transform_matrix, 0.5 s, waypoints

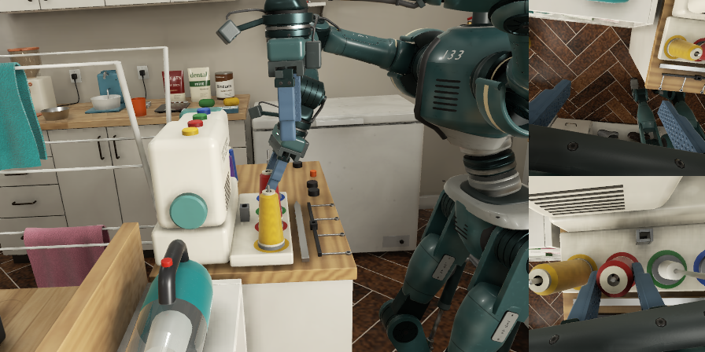R 505 33 135, 42 2 -91, 3 -100 -1, 38. L 501 306 328, 0 0 -100, -26 -96 0, 110. Base. Camera 618 960 480, -10 -94 -33, -99 13 -5
right matrix: 0.908 0.034 0.418 0.505 0.028 -0.999 0.020 0.033 0.418 -0.007 -0.908 0.135; gripper: 0.038
left matrix: 0.965 -0.262 -0.003 0.501 -0.262 -0.965 0.003 0.306 -0.003 -0.003 -1.000 0.328; gripper: 0.110
base: 0.000 0.000 0.000

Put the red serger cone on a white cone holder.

right matrix: 0.908 0.034 0.419 0.505 0.027 -0.999 0.021 0.033 0.419 -0.008 -0.908 0.121; gripper: 0.062
left matrix: 0.965 -0.262 -0.003 0.501 -0.262 -0.965 0.003 0.306 -0.003 -0.002 -1.000 0.328
